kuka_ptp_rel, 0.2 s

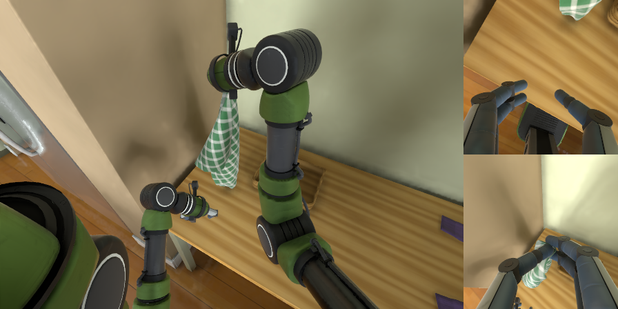R joints -41 54 113 27 -105 105, 556 207 1310, 76 35 -55, 43 -90 3, 0, tips 0 10 138, 12 16 146, -12 14 146. L joints 21 -14 136 45 -104 100, 405 257 868, 27 4 -96, 30 -95 4, 43, tips 0 31 145, 12 -29 147, -12 -29 146. Torso joints 560. Base. Head 21 47. Camera 110 29 1566, 64 24 -73, 36 -93 0

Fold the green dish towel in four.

R: PTP_REL {A1 0.12, A2 0.01, A3 -0.38, A4 0.10, A5 0.26, A6 -0.12}
L: PTP_REL {A1 -0.03, A2 0.23, A3 -0.32, A4 -0.02, A5 0.01, A6 0.02}
SET_base({forward -46.0, left -33.1, turn_left -2.80})
